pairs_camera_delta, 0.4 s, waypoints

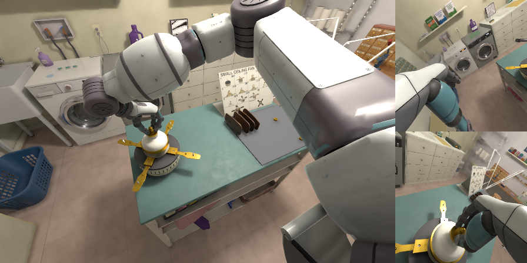R -202 -10 638, 0 69 72, 69 -52 51, 15, tips 22 41 153, 34 76 154, 9 76 154. L -592 46 135, 0 69 72, 42 65 -63, 119, tips 21 14 152, 30 -130 154, 6 -130 154. Base. Head -25 46. Camera 687, 0 -69 -72

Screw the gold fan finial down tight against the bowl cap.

R: position x=-1 y=-2 z=-1 rotation rx=+0.1 ry=+5.4 rz=+4.7 grip=-15 thumb thumb_x=+4 thumb_y=+22 thumb_z=-7 index index_x=-2 index_y=-10 index_z=-4 middle middle_x=+0 middle_y=-11 middle_z=-5 | L: position x=+0 y=+0 z=+0 rotation rx=+0.1 ry=+0.0 rz=+0.0 | base forward=+0 left=+0 turn_left=+0.0 | head pan=+0.1 tilt=+0.0
